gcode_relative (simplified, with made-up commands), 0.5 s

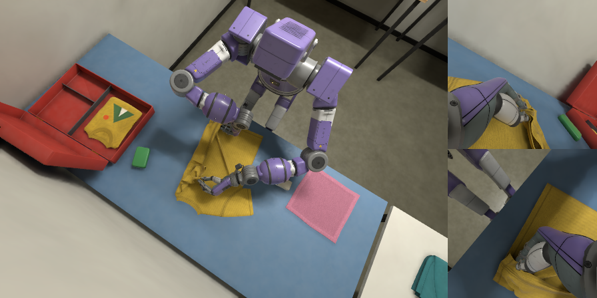R 308 -108 832, 0 -79 -61, -8 61 -79, 0, tips 15 41 125, 21 53 126, 4 49 126, -12 47 122. L 614 -42 850, 12 -93 -34, -99 -14 3, 0, tips 15 -40 124, 22 -51 126, 3 -48 126, -13 -47 122. Base. Camera 777 87 1899, -31 -11 -94, -53 84 8

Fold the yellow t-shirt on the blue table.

T1 G91 G1 X-2.2 Y9.9 Z-1.4 A-1.4 B0.0 C0.5 S0.0
T2 G91 G1 X1.6 Y16.6 Z-2.2 A-1.5 B0.0 C0.5 S0.4
